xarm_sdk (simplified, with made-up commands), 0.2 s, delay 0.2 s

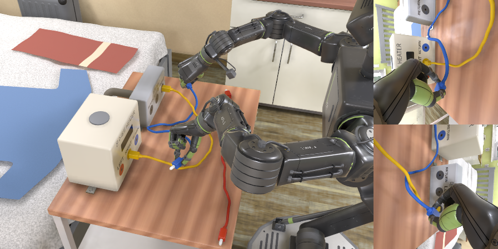R 566 -188 951, 25 -47 -85, 70 69 -18, 5, tips 14 33 124, 16 61 125, 6 45 63, -11 42 56, -22 42 51. L 501 182 950, 21 52 -83, -79 59 17, 6, tips 21 -32 124, 21 -61 125, 6 -45 63, -10 -43 55, -22 -42 50. Base. Camera 282 970 1809, 18 -73 -66, -97 -25 0
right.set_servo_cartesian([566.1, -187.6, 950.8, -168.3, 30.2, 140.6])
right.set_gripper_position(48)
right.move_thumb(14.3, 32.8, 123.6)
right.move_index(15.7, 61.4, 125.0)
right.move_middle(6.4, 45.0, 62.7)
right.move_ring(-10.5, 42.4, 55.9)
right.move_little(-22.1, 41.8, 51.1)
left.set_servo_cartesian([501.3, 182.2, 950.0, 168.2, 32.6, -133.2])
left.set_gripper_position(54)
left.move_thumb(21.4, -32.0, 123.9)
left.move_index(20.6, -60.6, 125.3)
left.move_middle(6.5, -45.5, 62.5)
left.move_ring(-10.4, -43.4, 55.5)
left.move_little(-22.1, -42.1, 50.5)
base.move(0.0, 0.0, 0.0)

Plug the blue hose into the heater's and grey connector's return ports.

right.set_servo_cartesian([577.3, -155.0, 949.5, -172.2, 29.7, 153.0])
right.set_gripper_position(0)
right.move_thumb(17.2, 55.5, 115.3)
right.move_index(19.5, 39.2, 115.9)
right.move_middle(6.3, 45.1, 62.8)
right.move_ring(-10.7, 42.5, 55.5)
right.move_little(-21.7, 41.9, 51.2)
left.set_servo_cartesian([532.4, 152.1, 950.7, 172.6, 32.1, -147.6])
left.set_gripper_position(0)
left.move_thumb(23.3, -55.2, 114.8)
left.move_index(19.7, -37.7, 115.3)
left.move_middle(6.5, -45.5, 62.4)
left.move_ring(-10.1, -42.8, 55.6)
left.move_little(-21.7, -42.1, 50.4)
base.move(-0.1, 0.0, 0.0)
